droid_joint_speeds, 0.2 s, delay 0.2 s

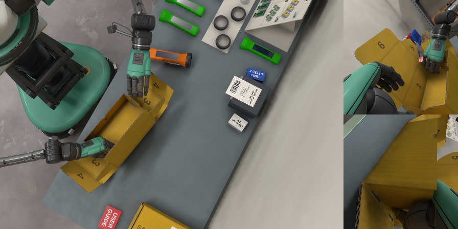R joints 64 52 -67 107 58 -35 -46, 591 -99 22, 69 -4 -73, 6 100 1, 0, tips 16 47 120, 19 59 125, 4 57 124, -12 55 120, -27 56 108. L joints 42 60 -23 115 97 -49 -31, 528 148 167, 29 -39 -87, -44 76 -48, 48, tips 15 -15 125, 21 -78 125, 4 -78 125, -12 -81 122, -27 -83 109. Torso joints 190. Base. Camera 814 -7 1339, -11 13 -99, 78 63 0

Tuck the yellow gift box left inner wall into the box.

[0.00, 0.00, 0.00, 0.00, 0.00, 0.00, 0.00, 1.00, 0.000, 0.000, 0.000, 0.000, 0.000, 0.000, 0.000, 0.000, 0.000, 0.000, 0.000, 0.000, 0.000, 0.000, 0.000, 0.17, -0.18, 0.20, -0.92, 0.51, -0.87, -1.12, 0.47, -0.002, -0.003, 0.005, 0.000, 0.000, 0.000, 0.000, 0.000, 0.000, 0.000, 0.000, 0.000, 0.000, 0.000, 0.000, 0.000, 0.000, 0.000, 0.00]
